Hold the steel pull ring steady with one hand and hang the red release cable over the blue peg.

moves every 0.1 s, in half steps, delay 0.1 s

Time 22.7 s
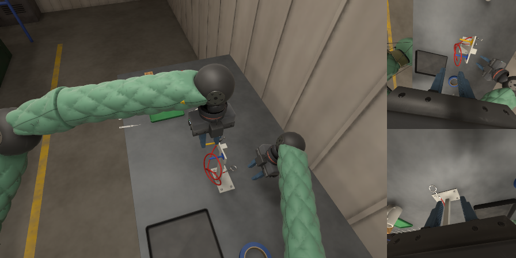C551 R553698354461592503517510402041e543647229 L508631342500600500596500529030e383603330

hold
hold
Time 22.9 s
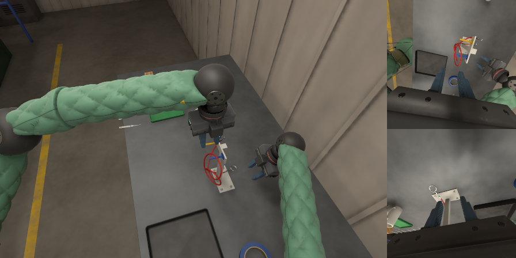C551 R553698354461592503517510402041e543647229 L508631342500600500596500529030e383603330

hold
hold
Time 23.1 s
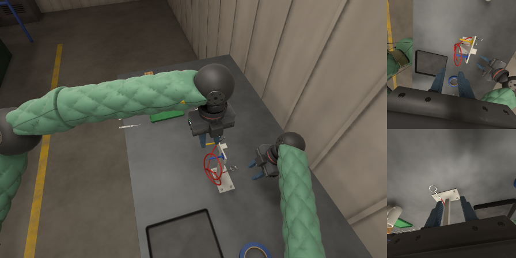C551 R553698354461592503517510402041e543647229 L508631342500600500596500529030e383603330

done
